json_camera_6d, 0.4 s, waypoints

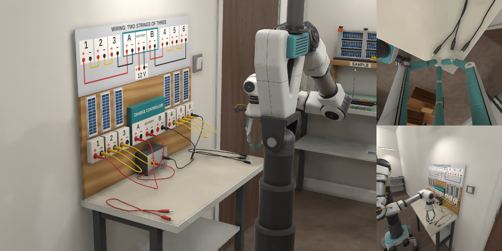R 291 96 2433, -1 96 27, 54 -22 81, 12, tips 0 -13 199, 10 7 199, -11 6 200. Base. Camera 1631, 0 -96 -27
{"arm": {"position": [0.291, 0.096, 2.433], "rotation": [-0.841, -0.151, 0.520, 0.541, -0.221, 0.811], "gripper": 0.012, "thumb": [0.000, -0.013, 0.199], "index": [0.010, 0.007, 0.199], "middle": [-0.011, 0.006, 0.200]}, "base": [0.000, 0.000, 0.000]}

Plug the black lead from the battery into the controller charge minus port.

{"arm": {"position": [0.281, 0.093, 2.439], "rotation": [-0.782, -0.175, 0.598, 0.623, -0.207, 0.754], "gripper": 0.013, "thumb": [0.000, -0.013, 0.199], "index": [0.011, 0.007, 0.200], "middle": [-0.011, 0.006, 0.200]}, "base": [0.000, 0.000, 0.001]}
